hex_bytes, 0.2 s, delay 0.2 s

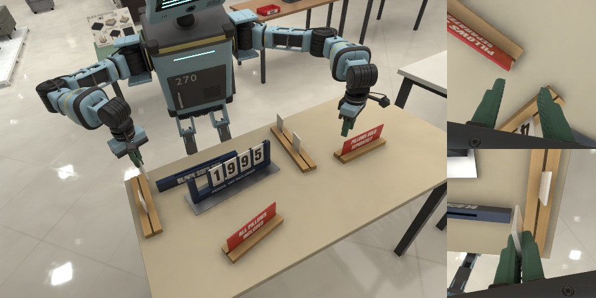R -366 615 646, 1 100 -1, -73 0 -68, 4. L 372 641 755, -1 100 0, -66 0 -75, 40. Base. Camera 811, -8 67 74, 99 12 0

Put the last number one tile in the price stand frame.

9FF73077A81F84A456FFD8327A88A6803813841A2C800800800
